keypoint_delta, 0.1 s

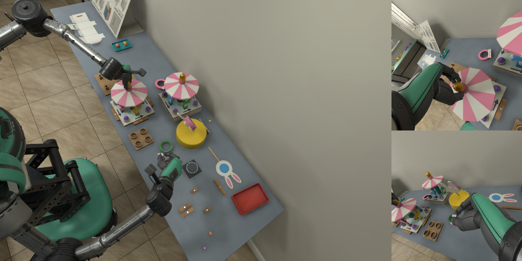R -27 763 318, -44 60 66, 84 1 55, 0, tips 15 39 124, 16 55 125, 6 45 62, -10 42 56, -22 42 51. L -210 762 655, 0 100 0, 3 0 -100, 24, tips 15 -27 124, 24 -66 125, 6 -67 125, -10 -40 66, -21 -39 60. Base. Camera 950, 11 86 49, 99 -13 0

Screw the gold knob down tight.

R500500500t501511496i501490496r500500500l500500500 L499500501497501516504501483t500499500i500503500m501501500r500500499l500500500 B500500500
